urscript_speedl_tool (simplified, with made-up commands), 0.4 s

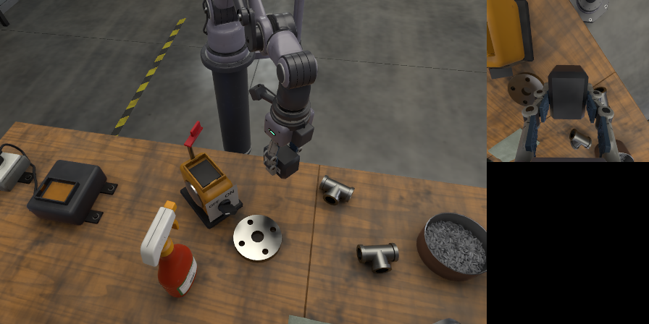R 55 552 415, -4 100 5, 79 0 61, 47. Camera 685, -4 80 60, 100 5 0

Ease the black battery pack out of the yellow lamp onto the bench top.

speedl(in_tool([-0.023, 0.027, 0.170, 0.00, 0.00, 0.00]), a=5)
rq_move(165)
